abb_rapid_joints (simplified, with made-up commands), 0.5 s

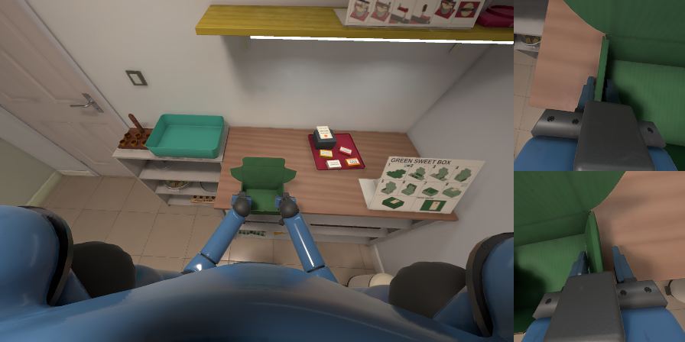R joints -21 -9 98 -16 -53 25, 490 -113 899, 62 0 -79, 1 -100 1, 46. L joints -26 -7 93 -27 -58 31, 489 109 887, 60 13 -79, 0 -99 -16, 20. Torso joints 821. Base. Camera 97 4 1735, 55 3 -83, 5 -100 0
T_ROB_R: MoveAbsJ [-20.5,-9.5,97.6,-15.6,-52.9,25.3], v10, fine, tool0;
T_ROB_R: g_MoveTo 45.7;
T_ROB_L: MoveAbsJ [-26.0,-6.9,93.0,-26.6,-57.7,31.4], v10, fine, tool0;
T_ROB_L: g_MoveTo 20.4;
Set_torso [821.4];
Set_base [0.0,0.0,0.0];

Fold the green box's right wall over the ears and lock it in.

T_ROB_R: MoveAbsJ [-20.2,-9.2,97.2,-15.5,-52.7,24.9], v10, fine, tool0;
T_ROB_R: g_MoveTo 8.5;
T_ROB_L: MoveAbsJ [-26.3,-7.0,91.3,-28.5,-55.5,33.1], v20, fine, tool0;
T_ROB_L: g_MoveTo 19.4;
Set_base [0.0,-0.1,0.0];
